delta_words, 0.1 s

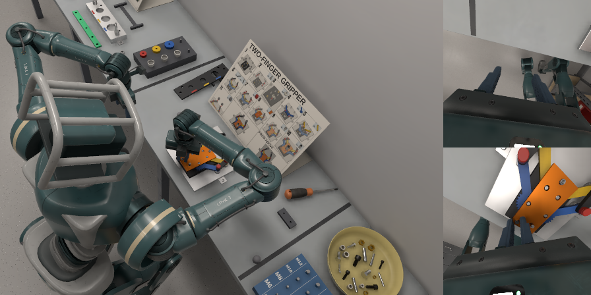R 13 1145 676, -1 100 0, 99 0 -16, 14. L -198 1089 823, 0 100 0, 56 0 -83, 65. Base. Camera 1995, 11 84 53, 99 -13 0

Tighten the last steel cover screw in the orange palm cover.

R right 1 ccw 17 close 6 L right 0 B500500500
